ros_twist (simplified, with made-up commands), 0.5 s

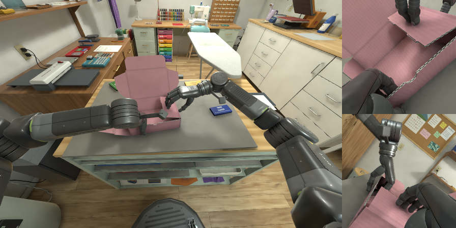R 531 -102 87, -3 55 -84, -5 83 55, 56, tips 15 12 124, 21 82 126, 4 83 126, -12 83 122, -28 84 109. L 454 50 26, -14 1 -99, -99 4 14, 4, tips 17 -41 121, 19 -60 123, 5 -60 124, -12 -59 122, -28 -61 109. Base. Head -9 39. Camera 156 -15 467, 66 -12 -74, -16 -99 2

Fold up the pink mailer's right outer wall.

right_twist: {linear: {x: 0.000, y: 0.000, z: 0.000}, angular: {x: 0.00, y: 0.00, z: 0.00}}
right_gripper: {position: 0.055}
right_thumb: {thumb_x: 0.000, thumb_y: 0.000, thumb_z: 0.000}
right_index: {index_x: 0.000, index_y: 0.000, index_z: 0.000}
right_middle: {middle_x: -0.001, middle_y: -0.003, middle_z: -0.002}
right_ring: {ring_x: 0.000, ring_y: 0.000, ring_z: 0.000}
right_little: {little_x: 0.000, little_y: 0.000, little_z: 0.000}
left_twist: {linear: {x: -0.007, y: 0.001, z: 0.068}, angular: {x: 0.00, y: 0.00, z: 0.00}}
left_gripper: {position: 0.033}
left_thumb: {thumb_x: -0.001, thumb_y: 0.013, thumb_z: 0.004}
left_index: {index_x: 0.004, index_y: -0.006, index_z: 0.001}
left_middle: {middle_x: 0.000, middle_y: -0.005, middle_z: 0.003}
left_ring: {ring_x: 0.000, ring_y: -0.009, ring_z: 0.000}
left_little: {little_x: 0.002, little_y: -0.010, little_z: 0.000}
cmd_vel: {linear: {x: 0.000, y: 0.000}, angular: {z: 0.000}}
head: {pan: 0.00, tilt: 0.00}
